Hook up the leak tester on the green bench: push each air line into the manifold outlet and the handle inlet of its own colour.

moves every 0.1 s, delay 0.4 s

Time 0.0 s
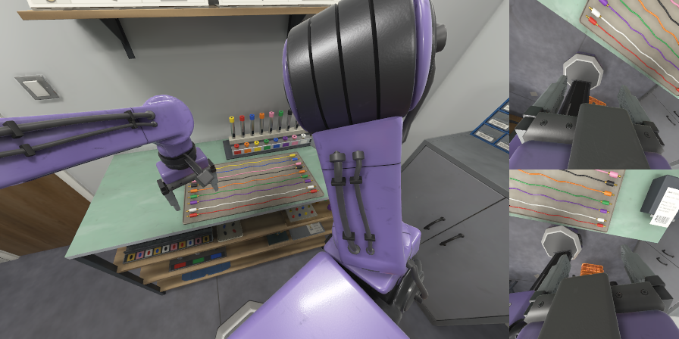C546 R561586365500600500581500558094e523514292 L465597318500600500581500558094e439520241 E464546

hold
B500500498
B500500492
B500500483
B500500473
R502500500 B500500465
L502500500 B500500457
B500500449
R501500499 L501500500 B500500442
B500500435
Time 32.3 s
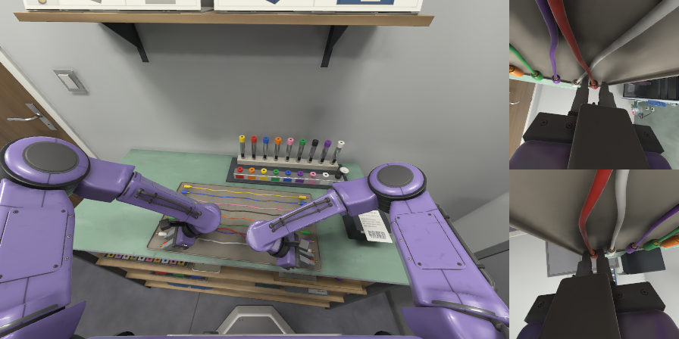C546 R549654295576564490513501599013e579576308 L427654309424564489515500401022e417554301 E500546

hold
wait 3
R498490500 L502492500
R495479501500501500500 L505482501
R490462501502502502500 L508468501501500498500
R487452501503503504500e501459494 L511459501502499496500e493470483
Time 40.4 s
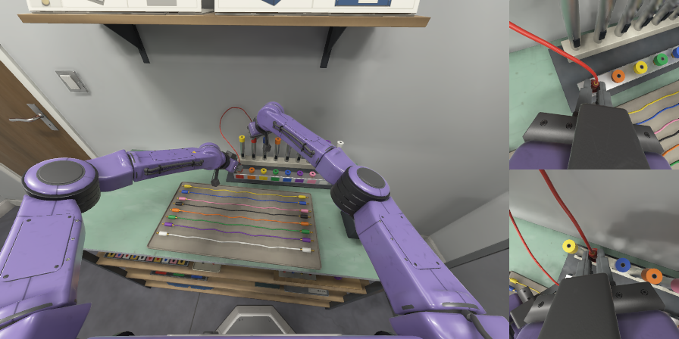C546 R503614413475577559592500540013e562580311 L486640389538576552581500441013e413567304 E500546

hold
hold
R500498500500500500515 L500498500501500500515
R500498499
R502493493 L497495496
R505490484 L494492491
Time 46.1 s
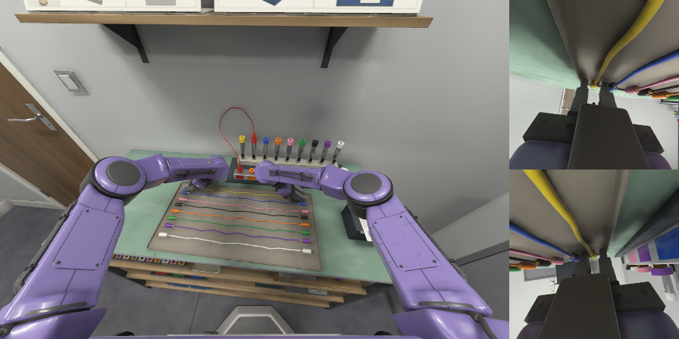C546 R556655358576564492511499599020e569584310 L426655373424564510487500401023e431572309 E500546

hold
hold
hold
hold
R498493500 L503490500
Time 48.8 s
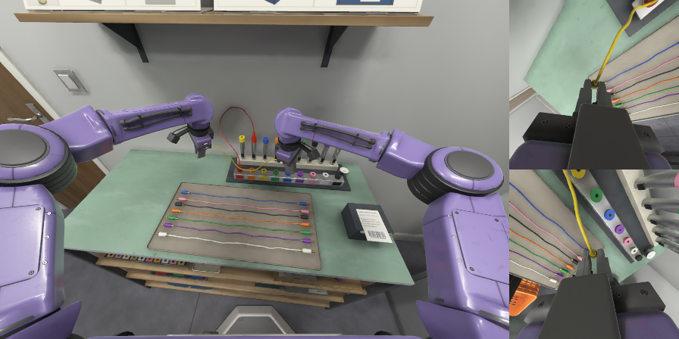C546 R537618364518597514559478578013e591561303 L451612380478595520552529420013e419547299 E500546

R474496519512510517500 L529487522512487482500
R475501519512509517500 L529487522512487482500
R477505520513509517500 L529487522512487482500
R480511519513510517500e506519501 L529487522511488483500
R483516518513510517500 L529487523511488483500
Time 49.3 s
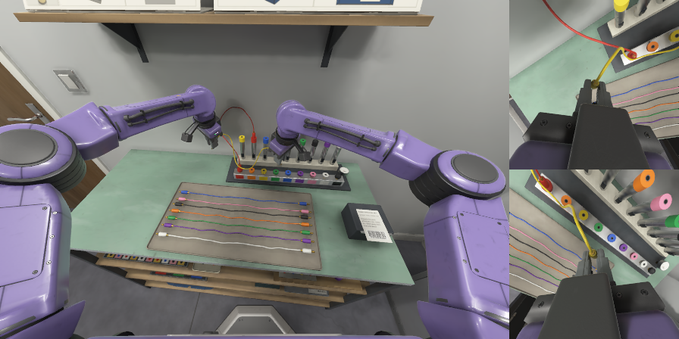C546 R526613371497596529574482565013e593563302 L463607389497594533573525437013e421548300 E500546

R487521516512510516500 L529488524511487483500
R491525514511509515500 L530491526511487483500
R494531511508506511500 L530497529509490486500e522513510
R497536509505504507500 L529504531507493491500e530521514
R500534508 L522513528504497495500
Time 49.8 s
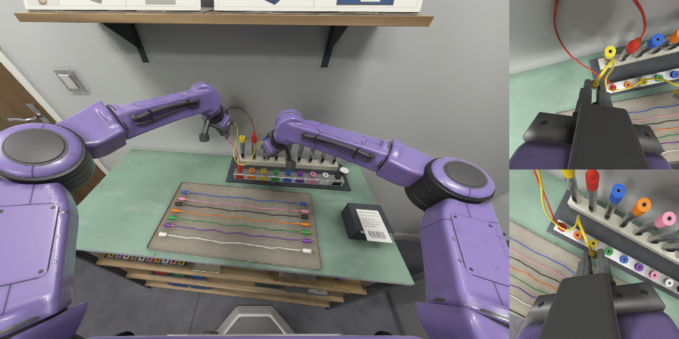C546 R516616380479584549587493549013e595570303 L477601400513585550590511457013e426548301 E500546

R500528507501501502500 L513518522
R501517504 L505515512
hold
R500501499
hold
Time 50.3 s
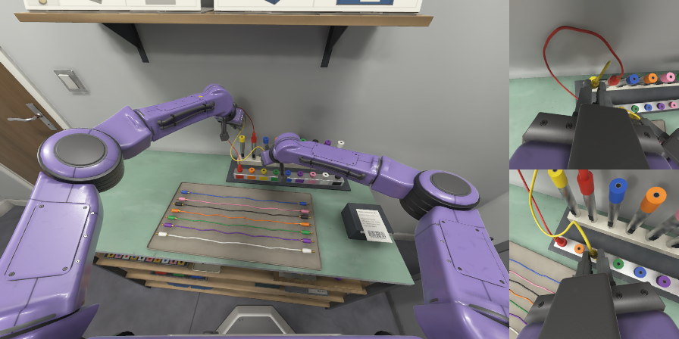C546 R514629385473576558591500542013e596578303 L488602411520577560595500469013e436556306 E500546

hold
hold
L500500500500497500500
L500500500500493500500
L500499500500488500500
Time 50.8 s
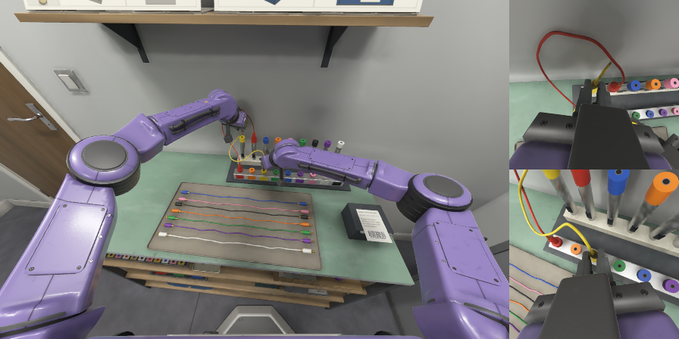C546 R514632386473576559591501542013e596579303 L489605414520577561595500469013e438558307 E500546

L501499500500485500500
R500500500 L501499500500483500500
L501499500500483500500
L500500500500485501500
L500500499500489501500
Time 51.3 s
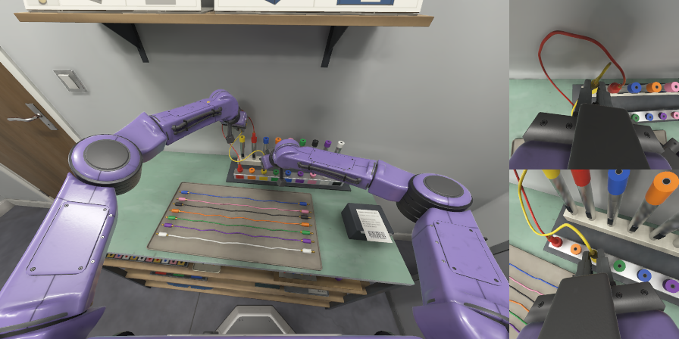C546 R514632386473576559591500542013e596579303 L489605414516577562597500475013e440557306 E500546

L500499499501493500500
hold
hold
L500500500500500500500
hold
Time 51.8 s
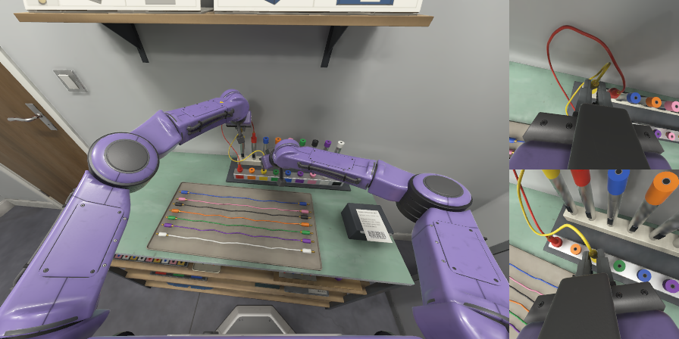C546 R514632386473576559591501542013e596579303 L489605414502577564600500497013e447555306 E500546

hold
hold
R500503500500500499500 L500505499
R500506500 L500510498
R500511500 L500514499
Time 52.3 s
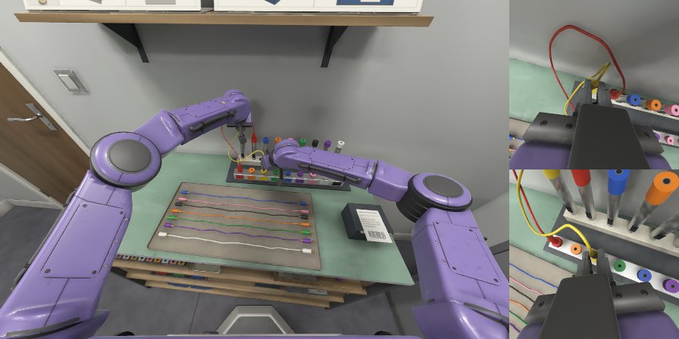C546 R514632386473576559591501542013e596579303 L489605414500577564600500500013e448555306 E500546

R500513500e499509500 L500514499e501502501
R500515499 L500514500e499506502
R500515499 L500514499499500500500e499508503
R500514500499500500500 L500515500
R500514500498500499500 L500515500498500500500
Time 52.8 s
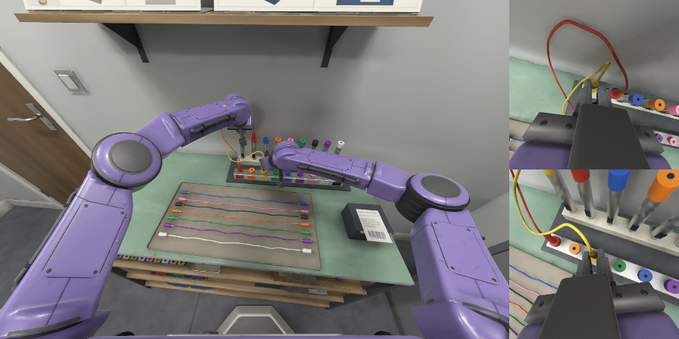C546 R514635386473576559591500542013e595580303 L489609413500577564600500500013e448556306 E500546

R500515501 L500517500497500500500
R500518500497500499500 L501519501
R500520500496500499500 L501522501496500501500
R500523501495500498500 L501525501495500501500
R500521501 L501523501
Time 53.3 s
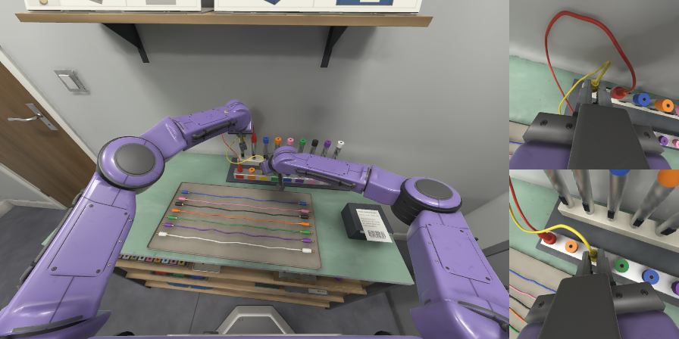C546 R514640386474577558591500542013e594583304 L489613414500577564600500500013e448558307 E500546

R500519501 L501520501
R500512500497500499500 L501513501496501500500
R500504500499500500500 L501505501498501500500
R500500500 L501501501499501500500
R500497500499499500500 L501498500
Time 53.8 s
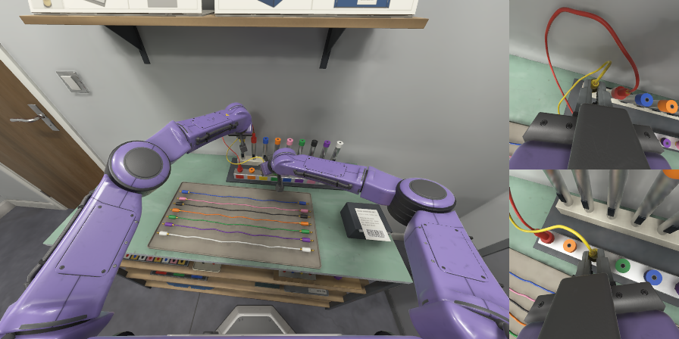C546 R514642388474576559591500541013e593584306 L489615416499577564600501501013e449561310 E500546

R500496500
hold
hold
R500498499 L501497500
R500500499e500504500 L501496500
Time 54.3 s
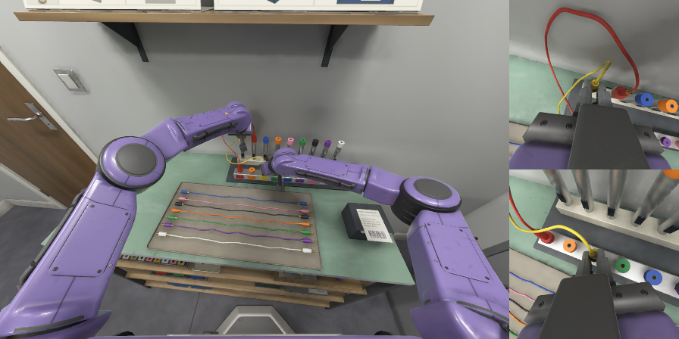C546 R514641386473577558591500542013e594582303 L489614413500577564600501500013e448558306 E500546

hold
hold
hold
hold
R500500500500500500515 L500498500501500500515
R500499499 L500499499500500500500
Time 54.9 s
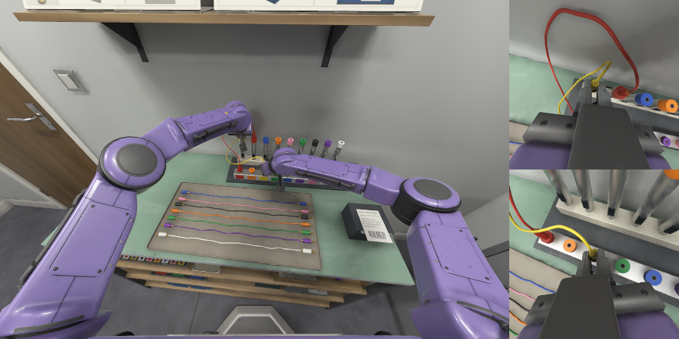C546 R514641385473577558591500542013e595583303 L489615413499578563600501500013e448558306 E500546

R502495496 L500495492
R504491491 L500490483499500500500
R506485485 L499482469498502502500e478466487
R507481478500499499500 L499479457497504503500e474460483
R508481476498498497500 L498481451494507507500e475465483
R507484476496496494500 L497486453490510510500
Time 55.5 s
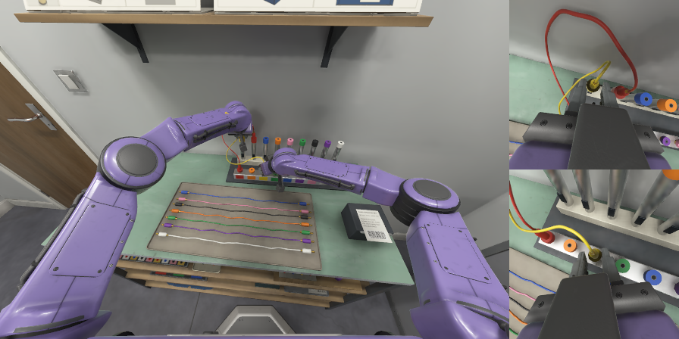C546 R514641385473577558591500542028e595583303 L489614413499578563600501500028e448557306 E500546

R506489478493494491500 L497492457488513513500
R506492479491493488500 L497495461487514514500
R506494478489491485500 L496497462486514515500
R507495477489491484500 L494497462486514515500
R509497477489490484500e493488503 L491500462486514515500e491492494
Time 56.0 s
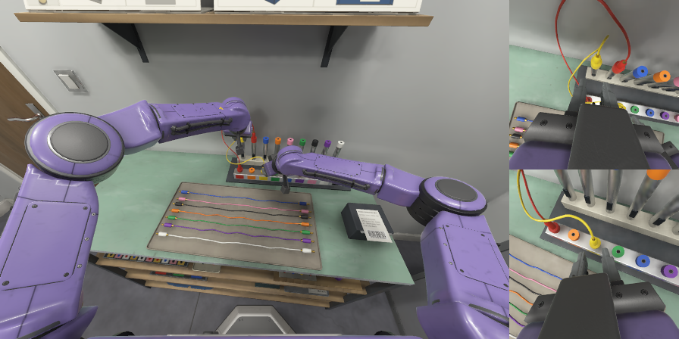C546 R517634378474578557590498544028e601578301 L489607397498581559600507493028e439543301 E500546

R511499477489491484500e493490503 L489502462487515514500e489493494
R512500477488490484500e493491503 L485505464487514514500e488495495
R513501478488491484500e491489503 L481506467487514514500
R513501478488490484500e491490503 L477509470487514514500
R513502478489491484500e490490503 L474511473486514514500
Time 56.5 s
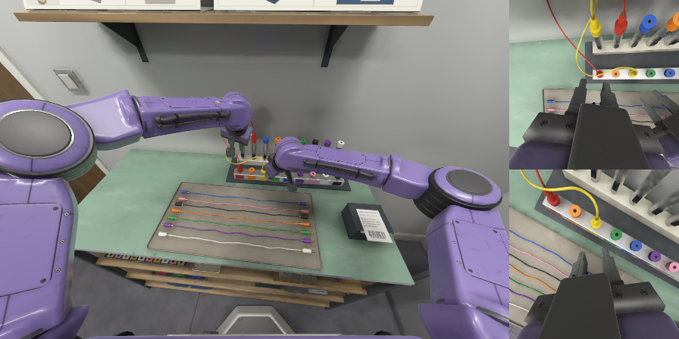C546 R520631368485589542583488555028e599571301 L486605381491589544593524471028e435537297 E500546

R513501478489490484500e490491503 L472513476486514514500
R515502479489491484500 L470514479487514515500
R515502479488490484500 L469515482487514515500
R515502479488491484500 L469515483487514514500
R515502479489491484500 L469516484487514514500
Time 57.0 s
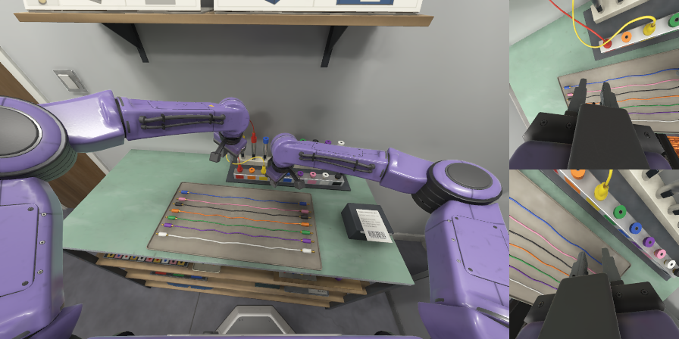C546 R525631358502597526570480569028e596568302 L478608367481593531578534447028e430536294 E500546

R515501480489491484500 L469516484487514514500
R515501480489490484500 L468516485487514514500e492506502
R515501480488490484500 L468515485488514514500e491506502
R515501480489491484500 L468515485488514514500e491506502
R515501480489491484500 L468515485488514514500e493505502
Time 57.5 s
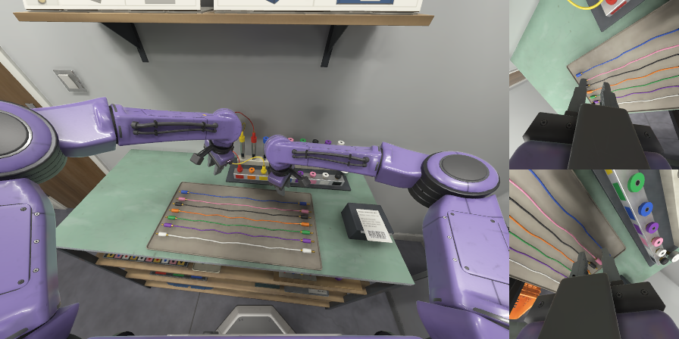C546 R532632349522597512555478581028e592563303 L466614359467592519558536427028e426536294 E500546

R515501480489491484500 L469514485487514514500e494505502
R515502480488490484500 L469514485487514514500e494505502
R515502480489490484500 L469514486488514514500e494506502
R515503481489490484500 L469515486488514514500e494506502
R514505481489491484500 L469515486488514514500e495507502
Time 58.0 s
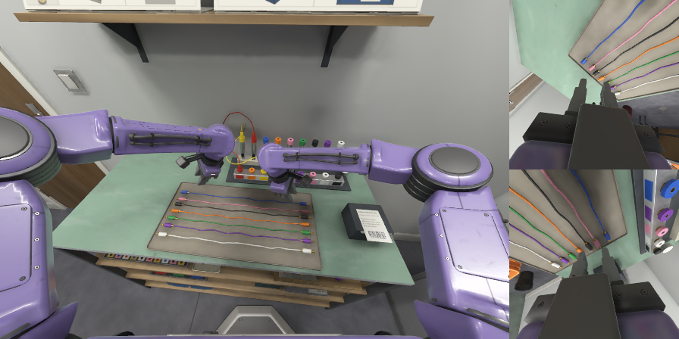C546 R538633341543590501538481591028e587560304 L452621352451587511534531411028e422539295 E500546

R514506483489491484500 L470515487488514514500e496508503
R513508483489491485500 L470518487488513514500e496510504
R512510485491492487500 L471521488488513514500e496512506
R510516487493494491500 L474527488490511512500e496515507
R507520490496497494500 L478531490493509509500
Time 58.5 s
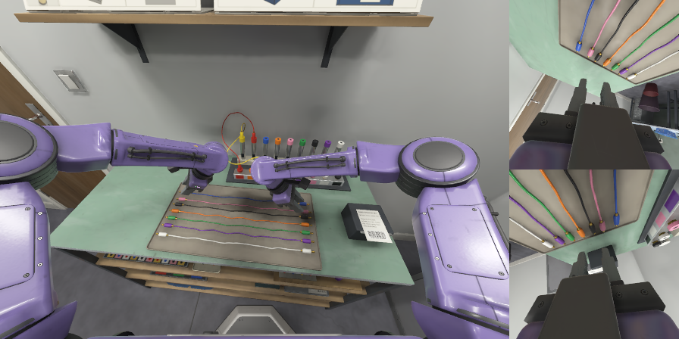C546 R545634332564576494519491598028e579557305 L438628346435576508506516402028e419542296 E500546

R504521493e499518505 L485533493496505505500
R502519497e500516504 L492529496
R501512499 L497519499
hold
hold
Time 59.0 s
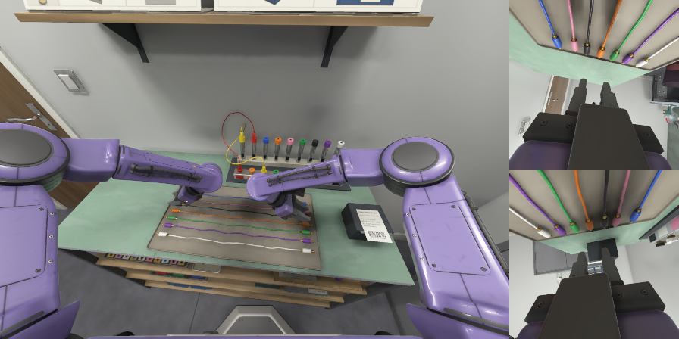C546 R549639327576565493509500600028e575559306 L427637342425565509489502401028e418547298 E500546

hold
hold
hold
R503507501500501500495 L497507501500500500495
R506515502 L494514502
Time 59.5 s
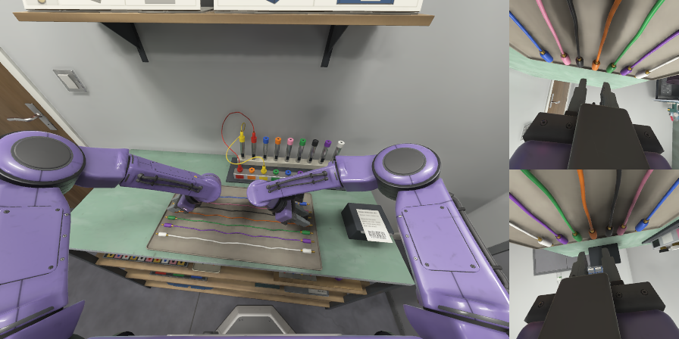C546 R550644326576564493509500600028e574563307 L425644341424564510487500401028e418551300 E500546

R508522502500502500500 L492521503
R507524502500502500500 L494522503500499499500
R505522501 L496521502e498515505
R502518500 L499516501e498513504
R500511500 L500510500
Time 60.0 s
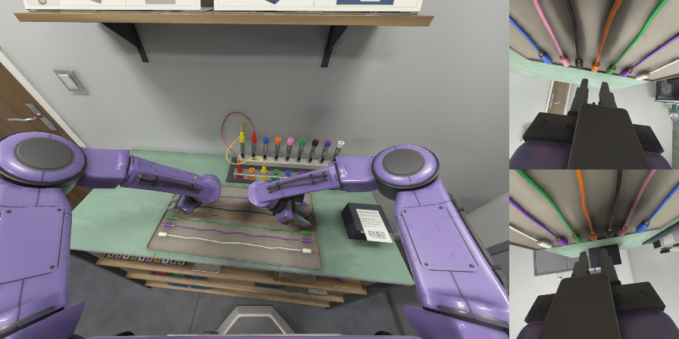C546 R550646326576564492510500599023e575564308 L424646341424564510487500401023e418552301 E500546

L500505499
hold
hold
R501501500
R501501500500500501477 L500500501500500500477
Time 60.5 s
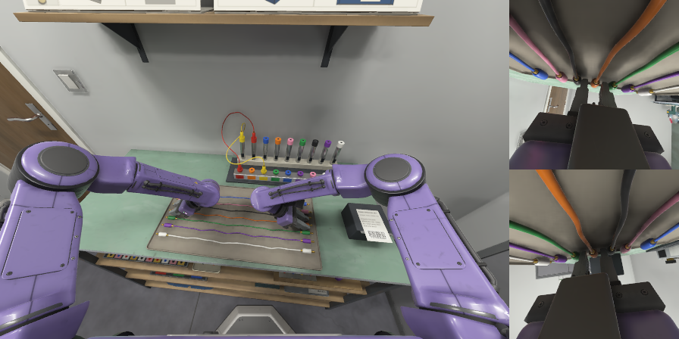C546 R552654326576564491512500599023e575570309 L423654342424564509488500401023e418558302 E500546

hold
hold
hold
hold
hold
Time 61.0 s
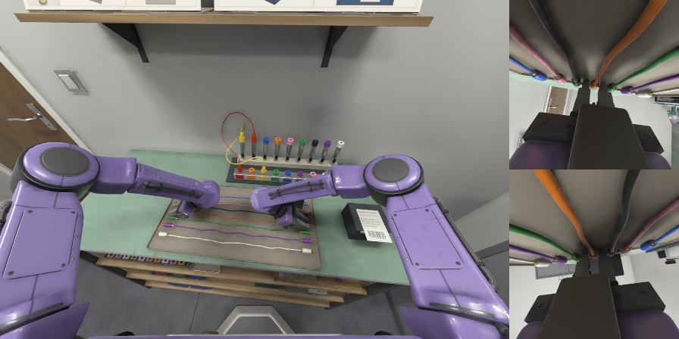C546 R552654327576564491512500599013e575571309 L423654342424565509488500401014e418558303 E500546

hold
R498491500e502495499 L503490500
R495480501e500486498 L506478499
R491464501502502503500e502476496 L511461499501498497500
R487454501504504506500 L514451497503496493500
R485452501508507511500 L515448498506493487500
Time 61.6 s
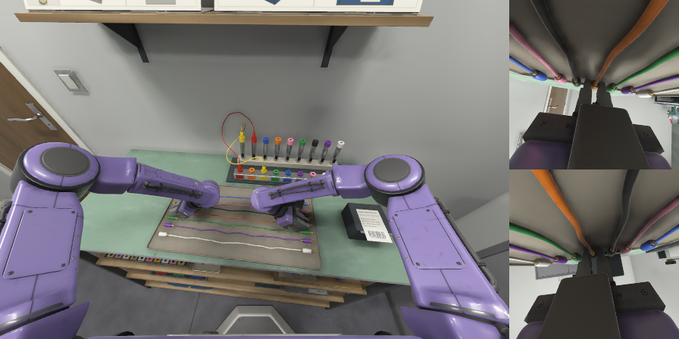C546 R552654327576565491512500599013e575571309 L423654342424565509488500401014e418558303 E500546

R485455501510509514500 L516452498507491484500e477470473
R486459503512511516500 L517456499508489481500e475478473
R486460505512511517500 L519459501508489481500e477483475
R487461510512511517500 L523461505509489480500
R487463514513511518500e525488487 L527465509509489480500
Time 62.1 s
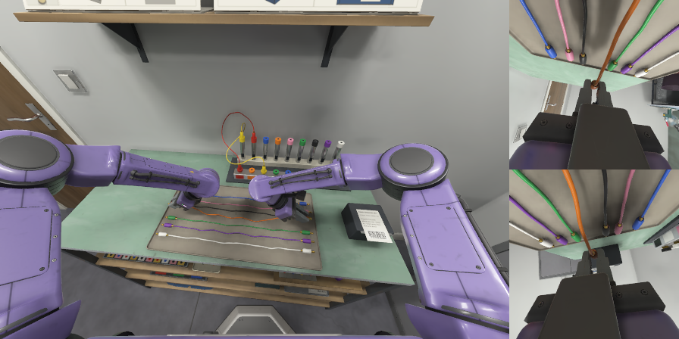C546 R548639327570571492517495598013e579558305 L427638341430571509493505400014e413545295 E500546

R487466522513511518500e523494489 L533470514509488480500
R488470528513511518500 L537475519508488480500
R490475535513511518500 L541483522508489480500
R491479539513511518500 L542488525509489480500
R492484542513510518500e513511499 L543492526509489480500e505507509
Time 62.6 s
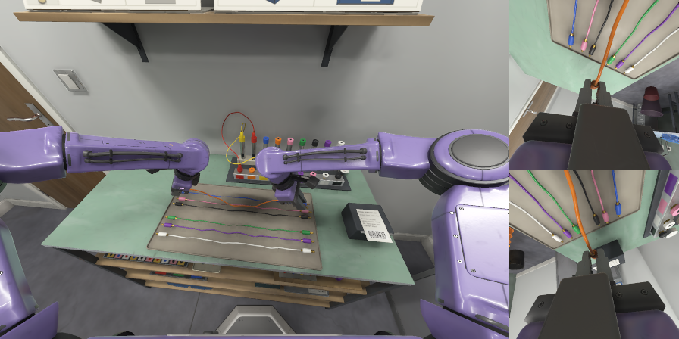C546 R542624330551586496533485593013e588551300 L436622342449586509510516402014e406540287 E500546

R492486544513510517500e512514500 L543494527509489480500
R493489545513510517500e511515501 L543495527509489480500
R493489546513511518500e509514501 L543496528509490480500
R494489546514511518500e508513501 L543495528510489480500
R494488545514511518500e507513501 L543495528510489480500
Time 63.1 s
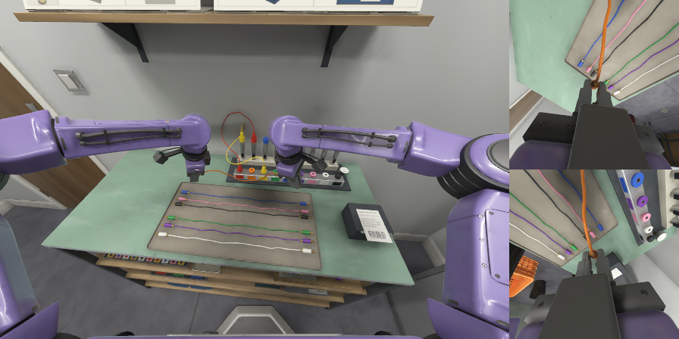C546 R537613346525597508553480582013e596553298 L454614352476596514534522409014e408540289 E500546

R494488545514510518500e505513502 L544494528510489479500
R493488545514510518500e504513502 L543495528509489479500
R494488546513511518500 L543495528509490479500
R494488546513511518500 L542497529510489480500
R494487546513511518500 L542501529510489480500
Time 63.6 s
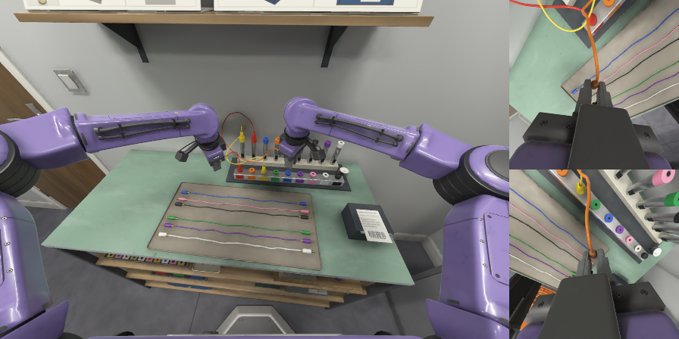C546 R535608363504597522569481570013e598557298 L470612363499597524553521418014e411543293 E500546

R494487547514510518500e498512504 L540508529510489480500
R494488548514510517500e495514506 L535519528509489480500
R495492550513510516500e491515508 L528531527509490481500
R495500550510508513500e483514511 L519541522507492485500e509523513
R496508547507505508500e477515513 L511546517505495490500e509524512
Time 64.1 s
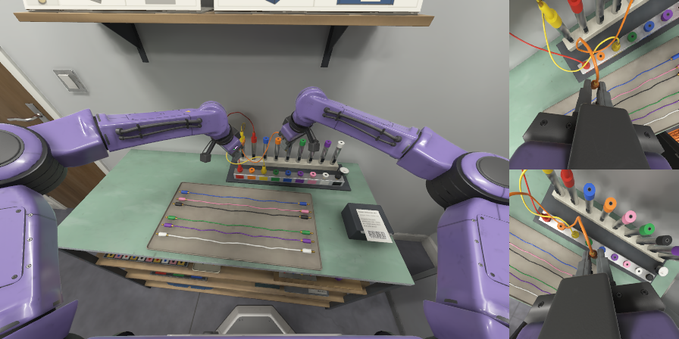C546 R532603382485590541583489555013e598561299 L488610375522590538570513430014e417546297 E500546

R498516537504502504500 L505543511e509522511
R499519525 L502535508e508517508
R500515513 L501523504e505511505
L501511501501500500500
hold
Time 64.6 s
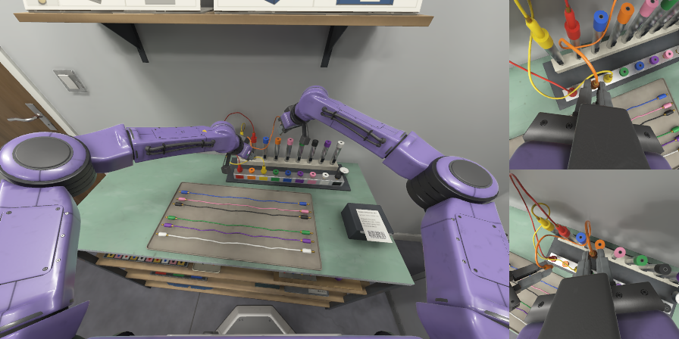C546 R531600403473578557591500543013e593567303 L500622385536578551581501441014e421554302 E500546

hold
hold
hold
hold
hold
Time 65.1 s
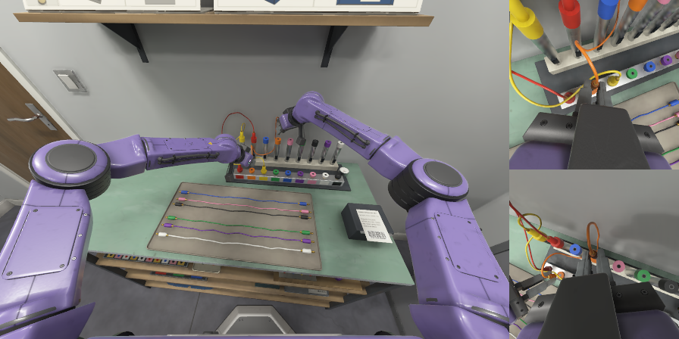C546 R531606410473577558591500542013e588571305 L500632387537577552581501442014e424558305 E500546

R500500499
R500502499 L499502499
R499505499500501500500 L499507498
R499508499 L499511498
R499511499 L499514499
R500513500 L500514500500500499500
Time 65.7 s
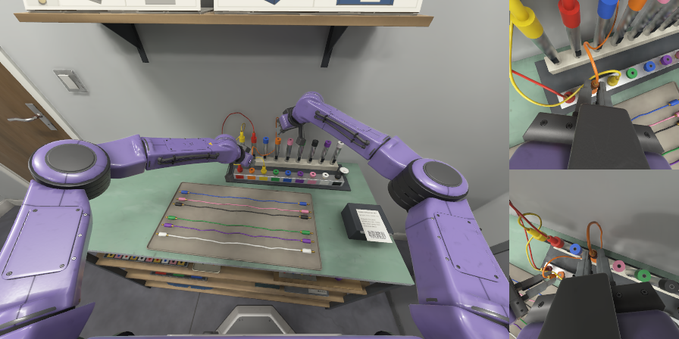C546 R531606409473577558591500542013e588571305 L500632387537577552581501442014e424558305 E500546

R500514500 L500514500
R500514500 L500514500499500500500
R500514500499500500500 L500514500
R500515500498500499500 L500515500498500501500
R500518500497500499500 L500517500498500501500
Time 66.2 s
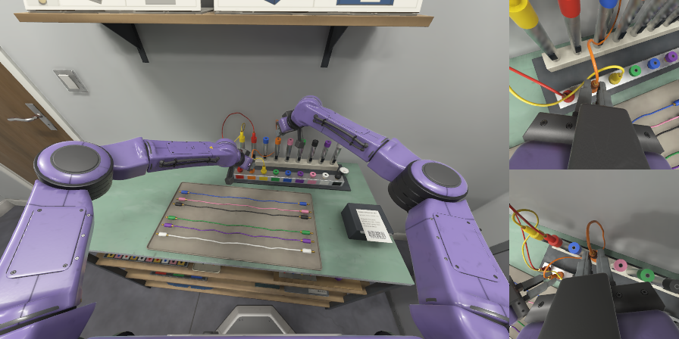C546 R530609409473577558591500541013e589572305 L500636387537577552581500442014e424560305 E500546

R499520500496500498500 L500518500497500502500
R499523500495500499500 L500521500496500502500
R499524500494499498500 L500521500e502514503
R499522500494499499500
R499516500495499499500 L500516500496500502500
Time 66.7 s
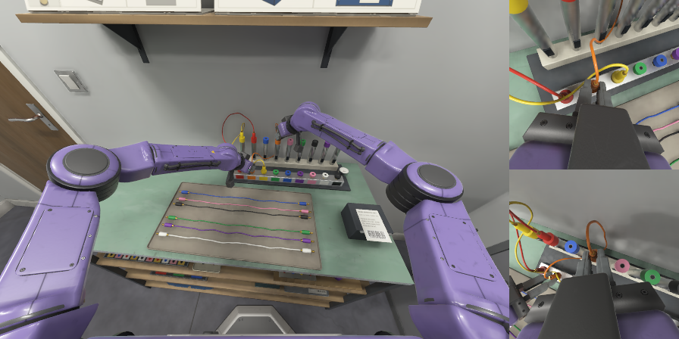C546 R530613410473576559591500541013e588573306 L500641388537577552581500442014e425562307 E500546

R499508500497499499500e501503500 L499508500498500501500
R500502500499499499500 L499502500499500501500
R500499499 L499499500
R500497499 L500497500
L500497500500500501500
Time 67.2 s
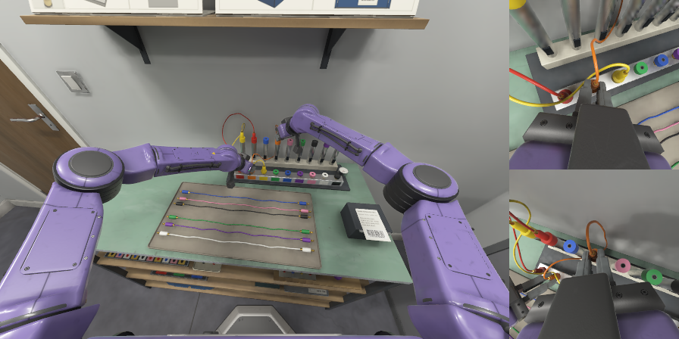C546 R531615412474576559591500540013e588574308 L500642389538576553582500442014e426564309 E500546

R500497499500500500500
L500497499501500500500
hold
hold
R500498499500500500515 L499498500500500500515
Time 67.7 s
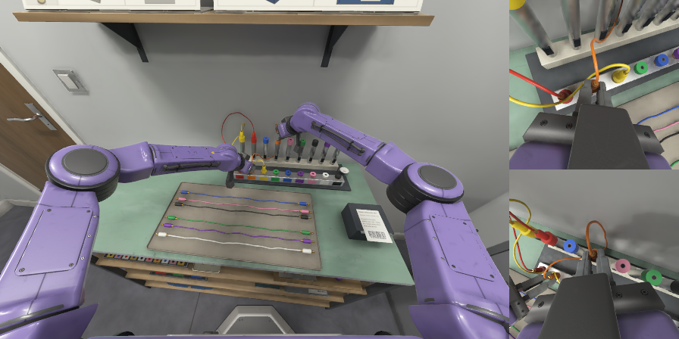C546 R530614409474577558591500541013e589573305 L500641387537577552581500442014e425562306 E500546

R500498498 L499498499
R502495492 L495495493
R505490485 L492490487
R509484472498499498500 L487481477499501503500
R512481460496497495500e529486485 L483476469497503506500e476476484
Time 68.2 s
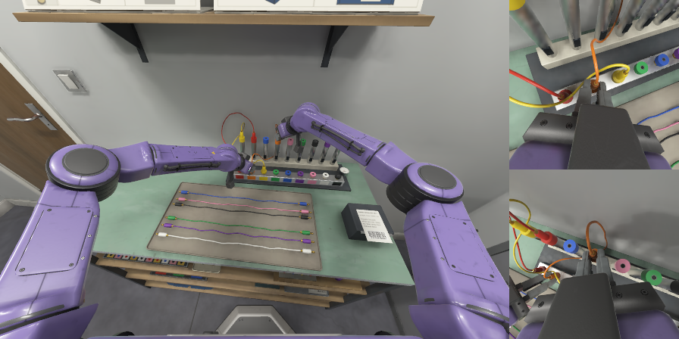C546 R530614409474577558591500541025e589573305 L500641387537577552581500442027e425562305 E500546

R511484456492494490500e522486487 L482477466495506511500
R510489459490491486500 L482483469493508515500
R508495465487490483500 L480491475491510518500
R508497468487489482500 L476497481490511519500
R508498468486489482500 L472500484490512520500
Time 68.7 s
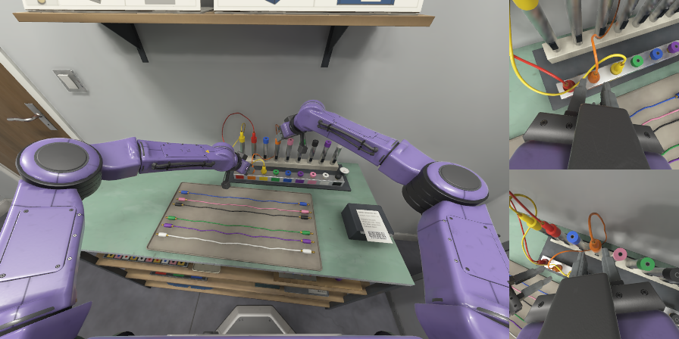C546 R533610401474578557591499542028e596570302 L496636381535578551581502441029e420555302 E500546

R508497466487489482500 L469501487490512520500
R508497466487490482500e492488500 L468501489490511520500e502499500
R508499466487490482500e492489501 L468503492490511520500e505500501
R508502467486490482500e491491501 L468503494490511520500e506500502
R509504468486489482500 L467504495491511521500e509499503
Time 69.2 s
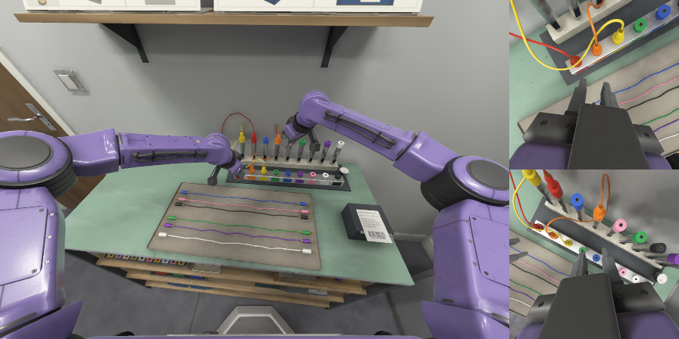C546 R537606385488591539581486557028e598562300 L486631370519591536569514429029e416550299 E500546

R510507468486489482500 L467503495491511520500
R510510469486489482500 L467503495491511520500
R510513471487489483500 L467502496491511520500
R510517474487490483500 L466502496491510520500
R510520477487490483500 L467502497491510520500
